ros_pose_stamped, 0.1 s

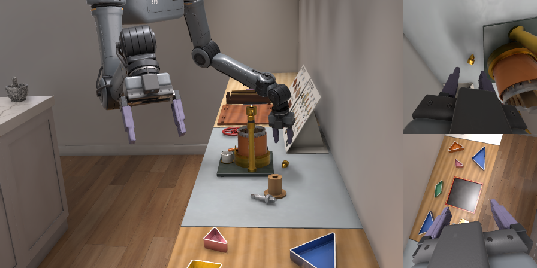R 406 -596 475, 39 -38 -84, -70 -72 0, 94. L 368 386 141, 0 25 -97, -100 -2 -1, 46. Base. Camera 913 -1353 758, -45 84 -30, 89 45 -5
right_pose: {position: {x: 0.4065, y: -0.5964, z: 0.4753}, orientation: {x: 0.889, y: -0.360, z: 0.262, w: 0.106}}
right_gripper: {position: 0.0940}
left_pose: {position: {x: 0.3681, y: 0.3859, z: 0.1408}, orientation: {x: -0.708, y: 0.695, z: 0.086, w: 0.091}}
left_gripper: {position: 0.0464}
base: {forward: 0.0000, left: 0.0000, turn_left: 0.000}

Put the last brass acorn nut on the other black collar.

right_pose: {position: {x: 0.4066, y: -0.5967, z: 0.4754}, orientation: {x: 0.889, y: -0.360, z: 0.262, w: 0.106}}
left_pose: {position: {x: 0.3648, y: 0.4065, z: 0.0967}, orientation: {x: -0.692, y: 0.709, z: 0.091, w: 0.099}}
base: {forward: -0.0003, left: 0.0002, turn_left: 0.000}
